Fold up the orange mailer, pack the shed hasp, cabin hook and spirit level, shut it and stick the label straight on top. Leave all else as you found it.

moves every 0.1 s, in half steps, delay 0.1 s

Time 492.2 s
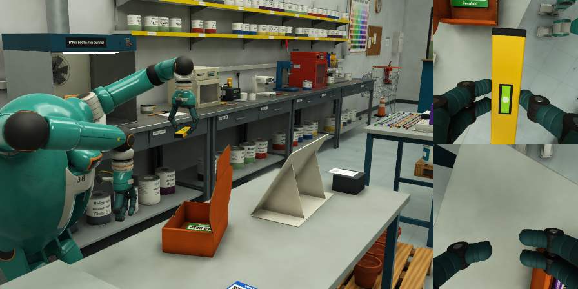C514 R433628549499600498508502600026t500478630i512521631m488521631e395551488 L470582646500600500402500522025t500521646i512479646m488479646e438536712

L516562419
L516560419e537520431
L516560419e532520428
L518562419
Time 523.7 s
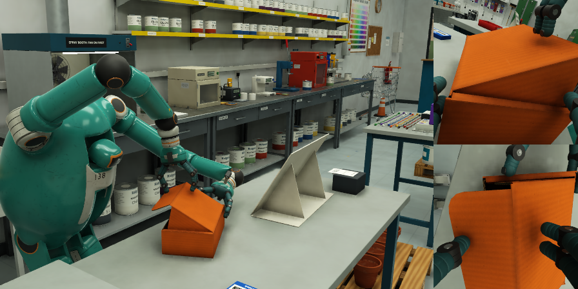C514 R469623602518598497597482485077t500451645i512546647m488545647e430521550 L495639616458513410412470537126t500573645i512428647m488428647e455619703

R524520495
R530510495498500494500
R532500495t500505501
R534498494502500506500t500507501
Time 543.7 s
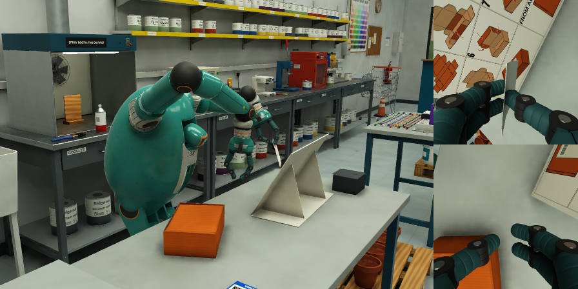C514 R520620632491600500599509489012t500485645i512514647m488514646e476527585 L560604705547585477415551513000t500506644i512494646m488494646e540579791

L470498458504490507500e520464443
L490498486e505484482
hold
hold
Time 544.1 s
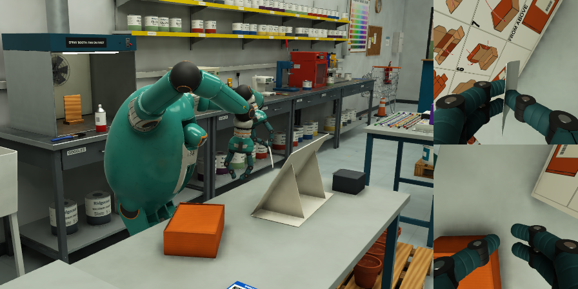C514 R520620632491600500599509489012t500485645i512514647m488514646e476527585 L554604697545588482412547509000t500506644i512494646m488494646e546572777

Lt500490495
B498498500
B495494500
B492489500
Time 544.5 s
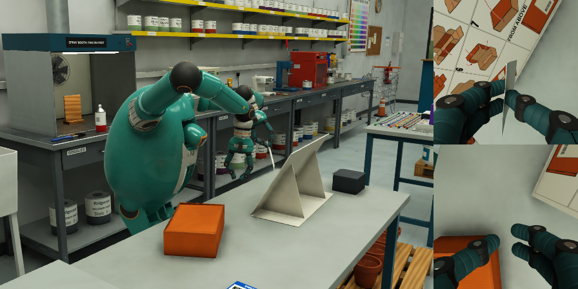C514 R519620632491600500599509489012t500485645i512514647m488514646e476527585 L554604697545588482412547509000t500506644i512494646m488494646e545573777

B489485499
B486481499
B483478500
B480474500
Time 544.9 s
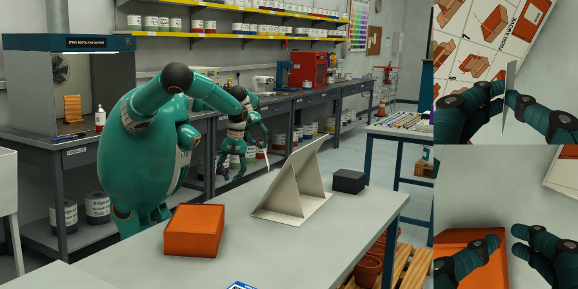C514 R512620626491600500599509489012t500485645i512514647m488514646e470527580 L547604691545588482412547509000t500506644i512494646m488494646e539573772

B478471499
L498498499 B476469499
B474467499
B473465499
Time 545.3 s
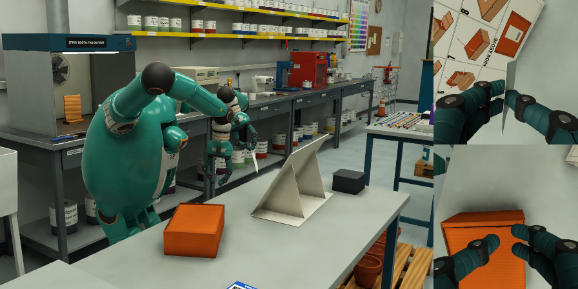C514 R498620616491600500599509489012t500485645i512514647m488514646e457527571 L533604681545588482412547509000t500506644i512494646m488494646e527573763

B472464499
B472464499
B471463499
B471463499
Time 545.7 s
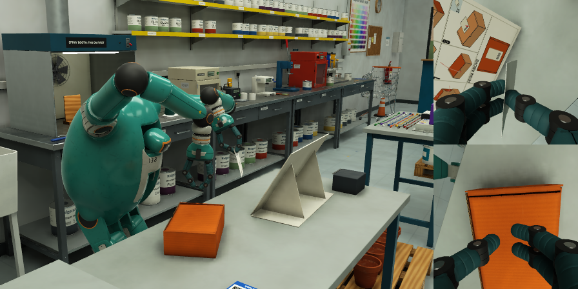C514 R482620604491600500599509489012t500485645i512514647m488514646e440527559 L517603668545588482412547510000t500506644i512494646m488494646e511573751

B472463499
L500500500 B473465500
B475467500
B476469499
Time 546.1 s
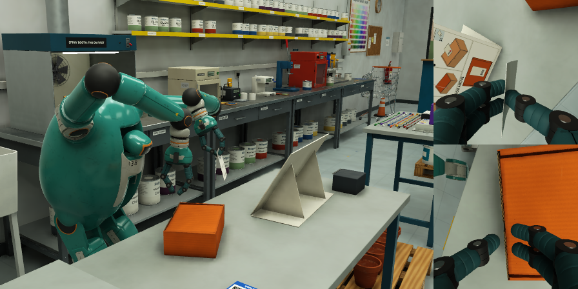C514 R465620591492600500599508489012t500485645i512514647m488514646e424527546 L500603656545588482412547510000t500506644i512494646m488494646e494573738

B478472499
Lt500490496i500512494m500512495 B480475499
B483478500
B486481500
